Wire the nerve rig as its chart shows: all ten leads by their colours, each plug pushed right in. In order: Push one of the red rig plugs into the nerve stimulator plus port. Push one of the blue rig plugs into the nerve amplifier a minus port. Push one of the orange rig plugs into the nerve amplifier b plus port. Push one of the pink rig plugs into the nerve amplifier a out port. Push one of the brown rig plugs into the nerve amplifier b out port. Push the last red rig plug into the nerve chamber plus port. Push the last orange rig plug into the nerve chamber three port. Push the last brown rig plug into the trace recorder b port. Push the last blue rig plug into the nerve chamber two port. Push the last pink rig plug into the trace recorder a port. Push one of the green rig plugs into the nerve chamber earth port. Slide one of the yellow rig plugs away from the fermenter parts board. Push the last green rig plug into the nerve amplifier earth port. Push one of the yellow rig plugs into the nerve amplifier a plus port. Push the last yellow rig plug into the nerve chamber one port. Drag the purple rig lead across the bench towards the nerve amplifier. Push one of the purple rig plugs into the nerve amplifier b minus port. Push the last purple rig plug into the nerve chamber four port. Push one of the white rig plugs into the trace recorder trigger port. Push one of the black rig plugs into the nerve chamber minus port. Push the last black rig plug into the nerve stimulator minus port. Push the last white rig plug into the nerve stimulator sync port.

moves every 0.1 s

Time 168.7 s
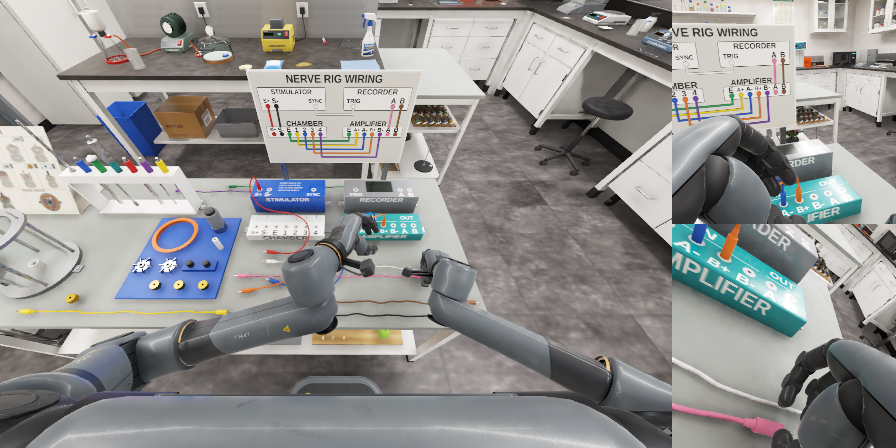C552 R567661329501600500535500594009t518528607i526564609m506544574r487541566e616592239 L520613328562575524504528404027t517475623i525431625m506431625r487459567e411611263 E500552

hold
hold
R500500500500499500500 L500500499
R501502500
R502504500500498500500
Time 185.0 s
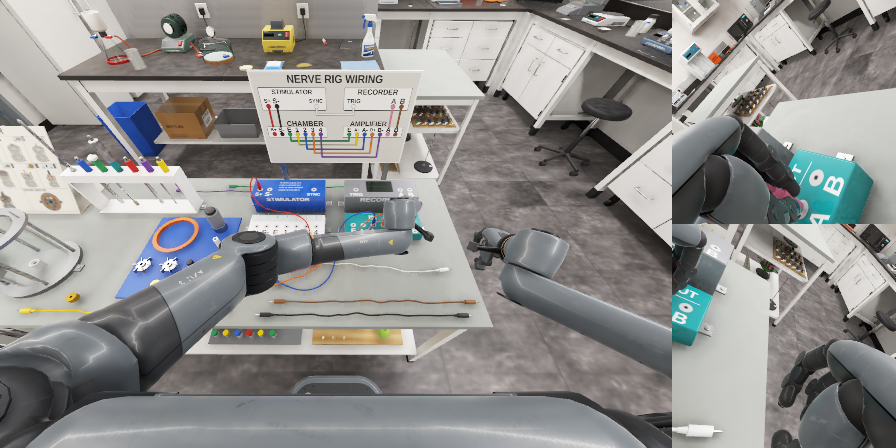C552 R595637331500600500540500592009t518528608i526564609m506543575r487540567e627564231 L556648371504598519446518418000t517460622i524443626m506447624r486457556e464589300 E500552

hold
hold
L499517503492500503500e511489503
L499518506487500504500e517481505
L498514505491499498500e504491504
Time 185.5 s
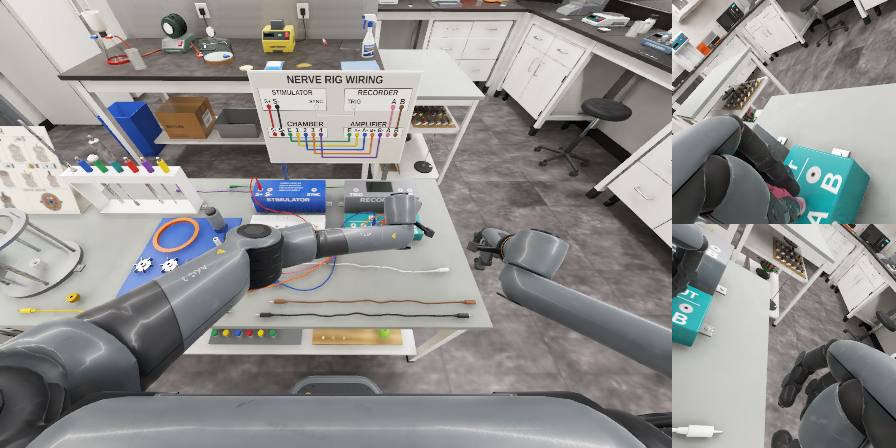C552 R595637331500600500540500592009t518528608i526564609m506543575r487540567e627564231 L557650372502599511446510417000t517460622i524443626m506448623r486457556e467585302 E500552

L494514502498499492500e484509500
L494514499504499491500
L495514497508499493500
L496514497506499496500
hold
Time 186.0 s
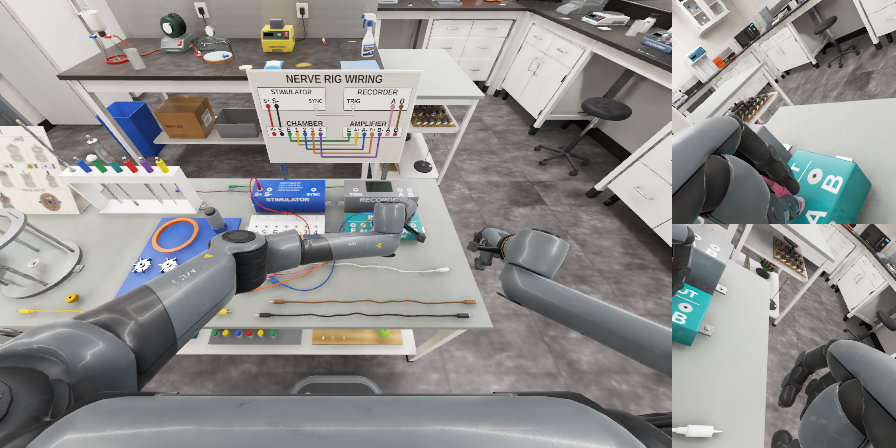C552 R595637330500600500540500592009t518528608i526564609m506543575r487540567e627564230 L555650371514597518448523418000t518458621i525441626m506449623r486457556e458590301 E500552

L498512500
hold
hold
L501513501498499508500
L503513501498499513500
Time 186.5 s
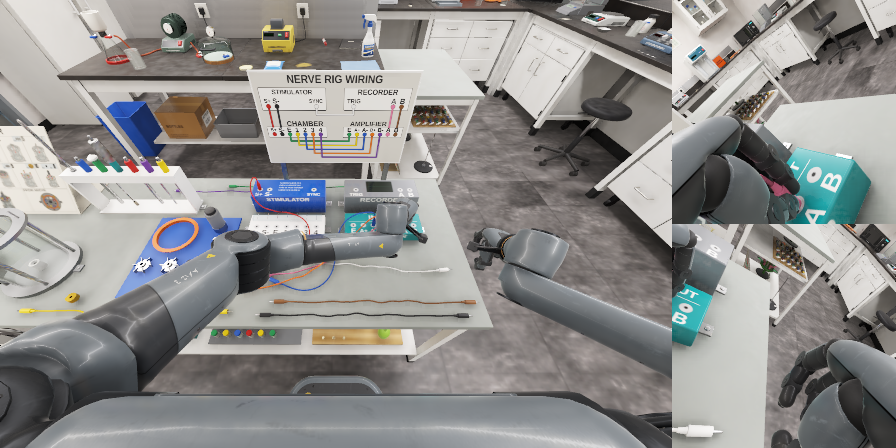C552 R595637331500600500540500592009t518528608i526564609m506543575r487540567e627564231 L556650371511598519448522417000t518457621i525441626m506450623r486457556e460589301 E500552

L503513501498500510500
L501514501
hold
hold
hold
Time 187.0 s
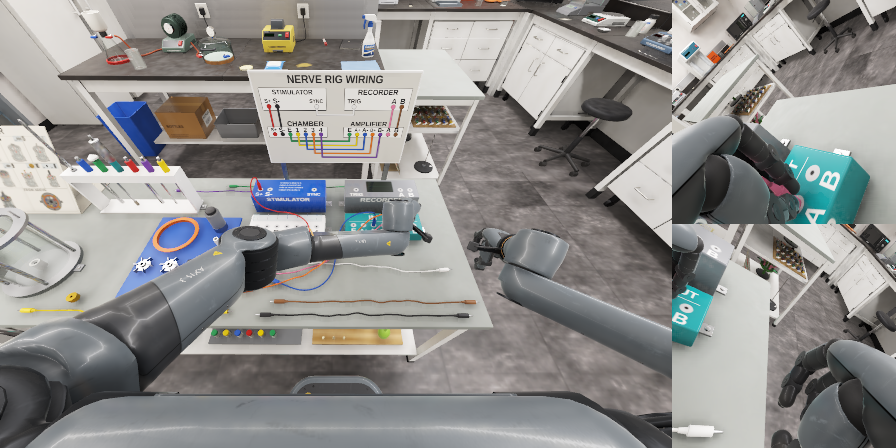C552 R595637331500600500540500592009t518528608i526564609m506543575r487540567e627564231 L556650371504598518446518417000t518457621i525441626m506450623r486457556e463587302 E500552

hold
L500508501t502481491i498519492m500508495r500500501
L500502501t501495498i499508496m500498499r500501504
R501502502 L500501501t499512502i501493499m500486501r500502508
R501501499 L500500501500500501500t499517503i501491499m500482502r500500507
R500502495 L500490500t499519502i501491499m500481503r500501507
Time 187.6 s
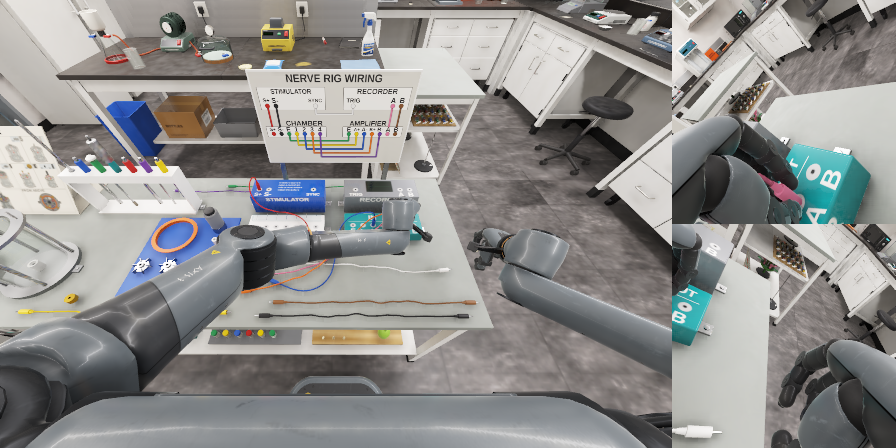C552 R595637330500600500540500592009t518528608i526564609m506543575r487540567e627563229 L555650370503598517447516417012t517466623i525435625m506439624r487459563e462587301 E500552

R500504491 L500478497500500499500t500510501m500489501r500501506e492491508
R500507486500499500500 L498467492500498496500t500503500i500499500m500498500r500501504e481491509
R499509483 L496461485499497492500r500501500e474497507
R499513482500498500500 L494466476498495488500m500502500r500500498e469506501
R499516484500498500500 L492474470497493486500
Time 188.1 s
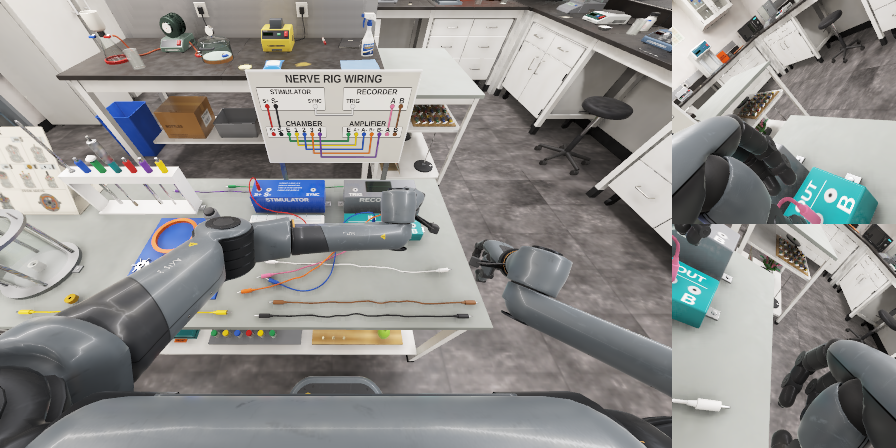C552 R595642323500600500539500592009t518528608i526564609m506543575r487540567e626563224 L554634364513598517452521415028t517475624i526431625m506431625r487460568e451585304 E500552

R500517485 L492480467497493484500
R500517485500499500500 L493483466497493484500
R500517484 L493484466496492484500
R500517483500499500500 L493484466496492484500e480522481
R500516484 L493484466497493484500e482521480
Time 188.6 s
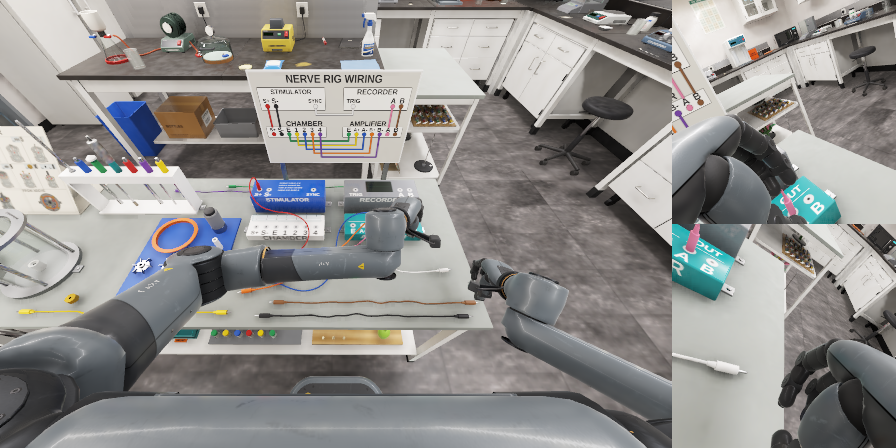C552 R595651314500600500537500593009t518528608i526564609m506543575r487540567e624566217 L551623346539591515472528408028t517475624i525431625m506431625r487460567e438597296 E500552

R500515484 L493484466497493484500e485522477
R499516486 L493484466497492484500e487522474
R500517489 L494484467497493484500e490521473
R500515494 L495488473497494487500e493517477
R500512498 L497492481498496491500
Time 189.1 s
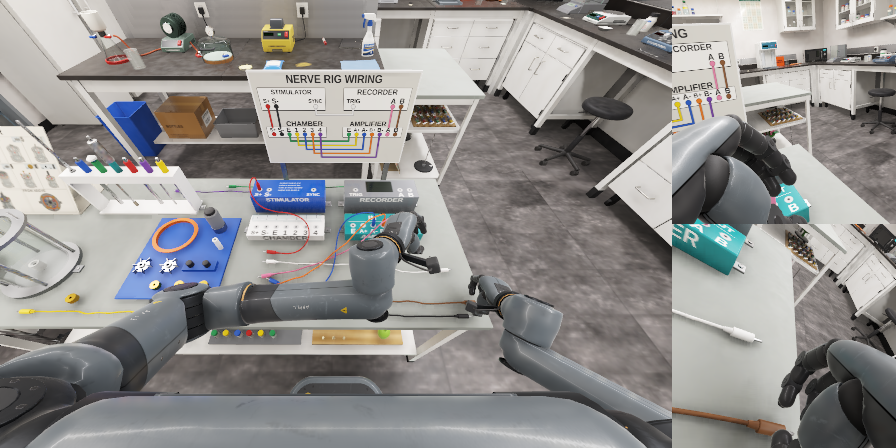C552 R595659308500600500536500593009t518528608i526564609m506543575r487540567e621571212 L548614329561577518492528404028t517475624i525431625m506431625r487460567e431608283 E500552

R500507500 L499496490499498495500
hold
hold
hold
R505502502500499501500
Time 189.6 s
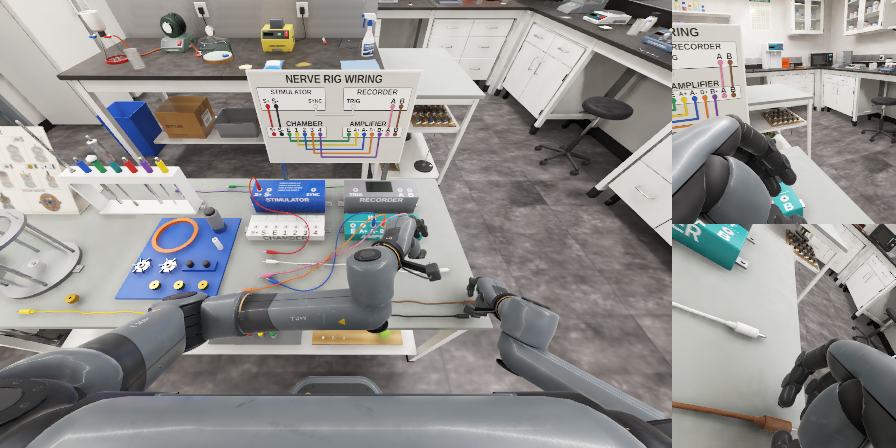C552 R595661308500600500536500593009t518528608i526564609m506543575r487540567e621572212 L548613326564575518495528404028t517475624i525431625m506431625r487460567e431609280 E500552

R509503504500498501500
R508502504500498500500 L500500500
hold
R500500500
hold
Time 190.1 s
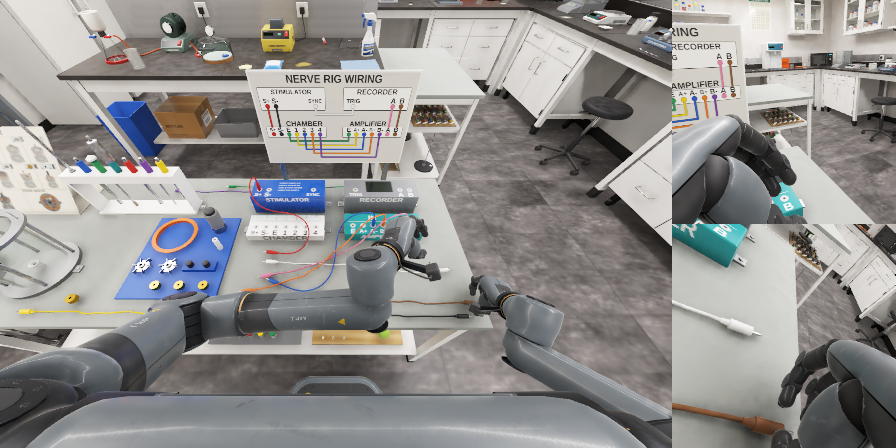C552 R598662309499600500534500594009t518528608i526564609m506543575r487540567e622571213 L548613326564575518495528404028t517475624i525431625m506431625r487460567e431609280 E500552

hold
hold
R500502500
R500504500
R501505500
R501506500
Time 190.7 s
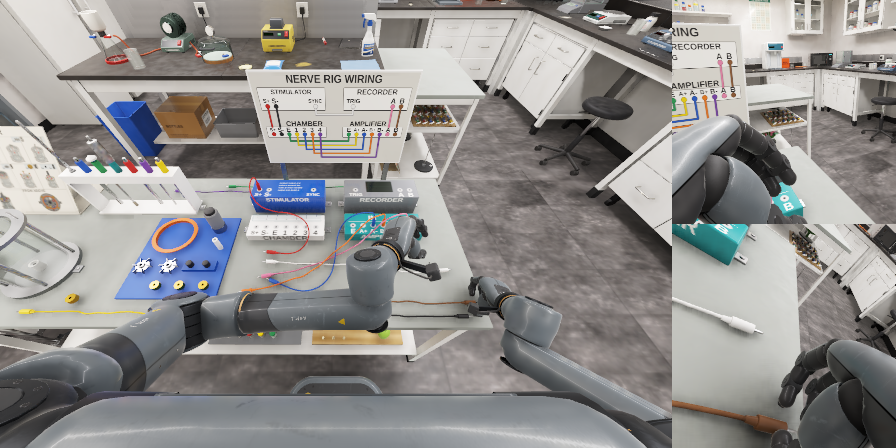C552 R598663309500600500534500594009t518528608i526564609m506543575r487540567e621573213 L548613326564575518495528404028t517475624i525431625m506431625r487460567e431609280 E500552

R500506499
R499506499
R499505500
R500505501
R500500500t500501500
